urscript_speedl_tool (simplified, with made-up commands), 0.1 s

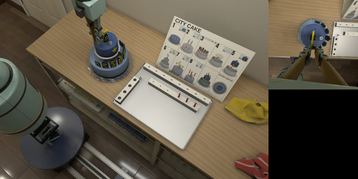R -197 770 699, 0 100 0, 75 0 -67, 14. Base. Camera 1044, -2 88 47, 100 3 0

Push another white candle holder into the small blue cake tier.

speedl(in_tool([-0.002, -0.002, 0.005, 0.00, 0.00, 0.00]), a=5)
rq_move(240)
set_base([0.000, 0.000, 0.00])
